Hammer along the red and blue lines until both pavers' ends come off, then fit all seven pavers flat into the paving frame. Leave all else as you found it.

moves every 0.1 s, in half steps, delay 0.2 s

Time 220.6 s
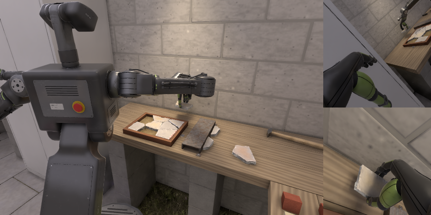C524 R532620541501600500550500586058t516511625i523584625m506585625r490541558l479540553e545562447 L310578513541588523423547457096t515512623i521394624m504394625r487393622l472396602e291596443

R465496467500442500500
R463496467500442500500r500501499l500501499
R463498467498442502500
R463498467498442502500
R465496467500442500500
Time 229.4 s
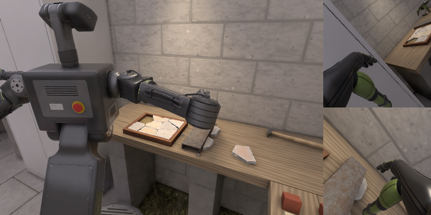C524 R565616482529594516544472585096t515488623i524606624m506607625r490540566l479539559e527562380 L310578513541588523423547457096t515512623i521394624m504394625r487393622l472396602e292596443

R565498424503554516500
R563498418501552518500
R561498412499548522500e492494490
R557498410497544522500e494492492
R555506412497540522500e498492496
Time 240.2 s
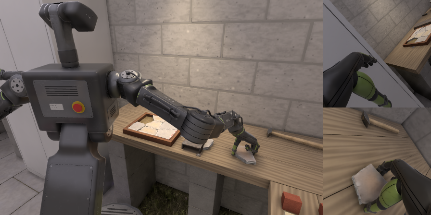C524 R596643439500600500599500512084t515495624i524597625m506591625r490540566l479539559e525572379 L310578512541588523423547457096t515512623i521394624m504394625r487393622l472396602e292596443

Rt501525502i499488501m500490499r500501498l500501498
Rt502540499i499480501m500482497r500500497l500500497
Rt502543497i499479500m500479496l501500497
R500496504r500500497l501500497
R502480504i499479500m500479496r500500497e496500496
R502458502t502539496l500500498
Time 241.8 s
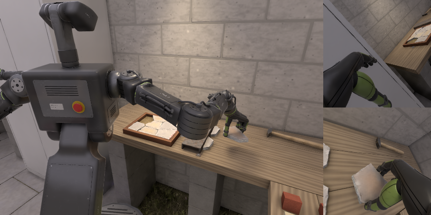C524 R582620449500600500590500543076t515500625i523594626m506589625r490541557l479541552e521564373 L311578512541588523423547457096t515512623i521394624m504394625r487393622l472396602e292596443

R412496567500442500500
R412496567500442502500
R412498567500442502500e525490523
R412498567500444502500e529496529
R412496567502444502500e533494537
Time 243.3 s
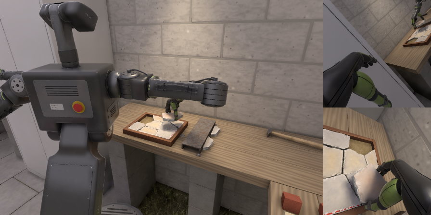C524 R510621502500600500452500588076t515500625i524594626m506589625r490542556l478542551e544556411 L311578513541588523423547457096t515512623i521394624m504394625r487393622l472396602e292596443

R414496563502444502500
R414496561502444502500
R418498559500446500500
R430502553500452500500e464494611
R443510540500462502500e465500591
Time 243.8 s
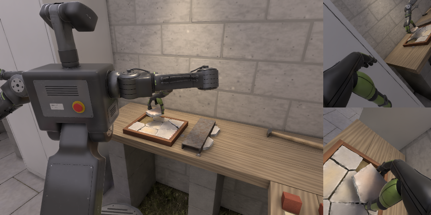C524 R486621519500600499414501551076t515500625i524594626m506589625r490542556l478542551e545553446 L310578513541588523423547457096t515512623i521394624m504394625r487393622l472396602e291596443

R461524527502474502500
R475540515502482500500
R488544506
R498536500
R502518498
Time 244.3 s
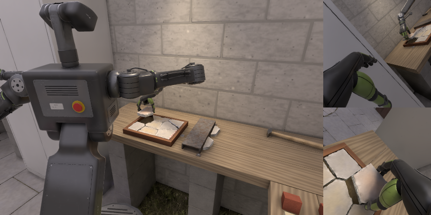C524 R472627529501600499402501521076t515500625i524594626m506589625r490542556l478542551e537555469 L310579513541588523423547457096t515512623i521394624m504394625r487393622l472396602e292596443

hold
hold
hold
R500506494500498500500
R500514492
R502516492500498500500
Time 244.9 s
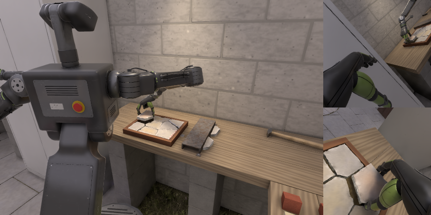C524 R472632530501600500402501521076t515500625i524594626m506589625r490542556l478542551e536557470 L310578513541588523423547457096t515512623i521394624m504394625r487393622l472396602e292596443

R502512496
R500506496
hold
hold
R502500498t501520501i500490501m500490499
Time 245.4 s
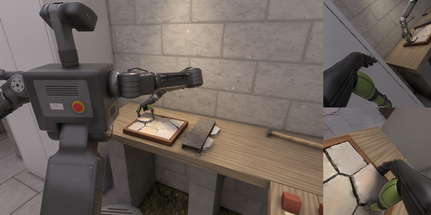C524 R471636529500600500402500519076t515500625i523594626m506589625r490542556l478542551e536559471 L310578513541588523423547457096t515512623i521394624m504394625r487393622l472396602e292596443

Rt501500500i500499500m500499500
Rt500498500i500502500m500502500
Rt500497500i500504500m500504500
hold
Rt500501500i500502500
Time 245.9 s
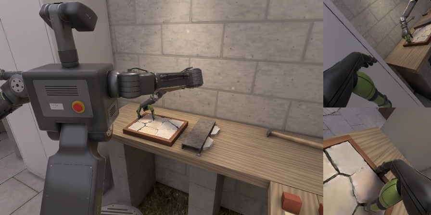C524 R471636529500600500402500519079t516498625i524595626m506589625r490542556l478542551e536559470 L310578513541588523423547457096t515512623i521394624m504394625r487393622l472396602e292596443

Rt500502500m500503500
hold
R500490498m500503501
R500472500m500503501
R502450500t500499500m500507500r500499502l500499501e506472494
R504430496t499498500m500505500r500498506l501498505
R516420489502504498500t500491499i500508499m500511500l500499504
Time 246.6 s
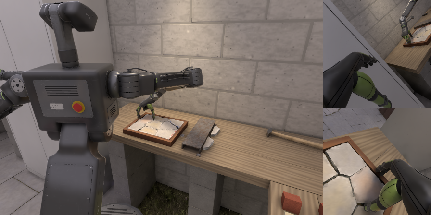C524 R471634529501600500402501519083t516498625i524598626m506594625r490542556l478542551e536558470 L310578513541588523423547457096t515512623i521394624m504394625r487393622l472396602e292596443

R535424475504508496500t500491498l501498504
R557440462506514494500r500500502l501498503
R572462449508518494500r500500502l501499503
R582476441510520492500r500500502
R586480439510522492500r500500502
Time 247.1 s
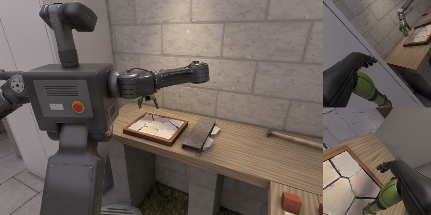C524 R479616524504600503403503525096t515489623i524606624m506606626r490540562l479539556e542551459 L310578513541588523423547457096t515512623i521394624m504394625r487393622l472396602e291596443

R586482441508522492500r500500502l500500501
R586482443508522492500r500500502l500500502
R584482443510522490500
R584482443510522490500e482524393
R584482445510520490500e476530399
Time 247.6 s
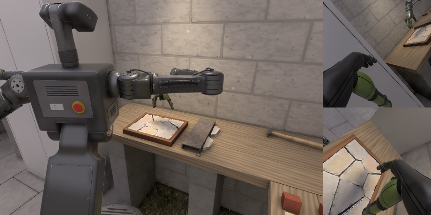C524 R502610509512599510411506545096t515488623i524606624m506606626r490540565l479539559e547553427 L310578513541588523423547457096t515512623i521394624m504394625r487393622l472396602e291596443

R584482445510520492500
R586484445508522492500
R586484445508522490500
R586484445508522490500e462524431
R586482445510522490500
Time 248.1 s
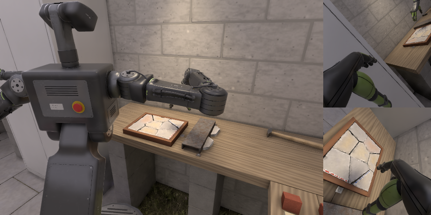C524 R526606494523596516422508562096t515488623i524606624m506606626r490540566l479539560e540560399 L310578513541588523423547457096t515512623i521394624m504394625r487393622l472396602e292596443

R582482447510522490500
R578484449508520492500
R565488458506516494500e473514469
R547492472504512494500e481514481
R527494485502508496500
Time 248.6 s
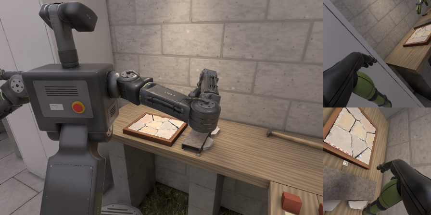C524 R549601479534592519437508577096t515488623i524606624m506606626r490540566l479539560e529565383 L310578512541588523423547457096t515512623i521394624m504394625r487393622l472396602e291596443

hold
R502500502500500500500
hold
hold
R500498502
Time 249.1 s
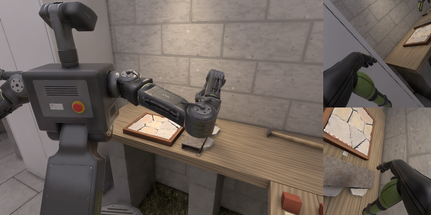C524 R556600474538591519442507581096t515488623i524606624m506606626r490540566l479539560e527567380 L310578513541588523423547457096t515512623i521394624m504394625r487393622l472396602e292596443

hold
hold
hold
hold
hold
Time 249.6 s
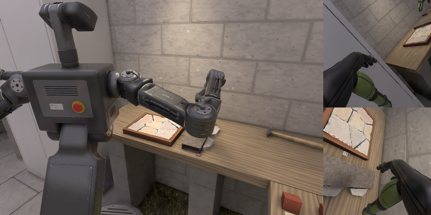C524 R556600475538591519442507581096t515488623i524606624m506606626r490540566l479539560e527567380 L310578513541588523423547457096t515512623i521394624m504394625r487393622l472396602e292596443

hold
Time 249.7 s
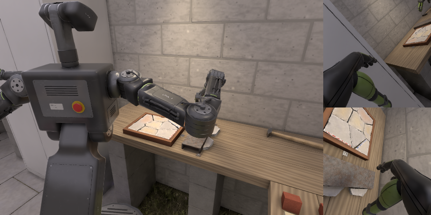C524 R556600475538591519442507581096t515488623i524606624m506606626r490540566l479539560e527567380 L310578513541588523423547457096t515512623i521394624m504394625r487393622l472396602e292596443

hold
hold
hold
hold
hold
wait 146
done
